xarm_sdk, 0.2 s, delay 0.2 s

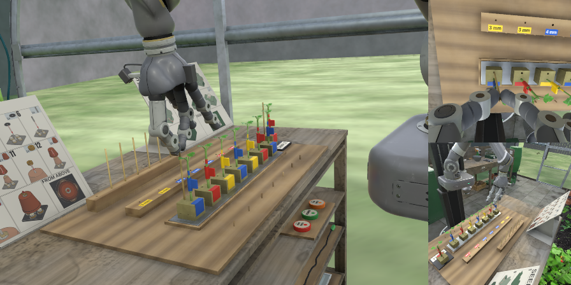R 543 125 176, 2 -11 -99, 18 -98 11, 0, tips 0 -12 176, 30 106 171, 0 10 178, -30 108 170. Camera -17 679 381, 62 -74 -26, -78 -62 -8
arm.set_servo_cartesian([543.1, 124.5, 176.0, 173.7, 0.2, 10.3])
arm.set_gripper_position(0)
arm.move_thumb(0.0, -12.4, 176.1)
arm.move_index(30.3, 106.4, 170.7)
arm.move_middle(0.0, 10.4, 178.3)
arm.move_ring(-30.3, 107.8, 170.3)

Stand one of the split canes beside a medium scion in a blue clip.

arm.set_servo_cartesian([543.8, 126.6, 169.9, 173.2, 0.4, 10.3])
arm.move_thumb(0.0, -7.4, 174.0)
arm.move_index(30.3, 106.2, 170.8)
arm.move_middle(0.0, 2.8, 175.4)
arm.move_ring(-30.3, 114.2, 165.3)
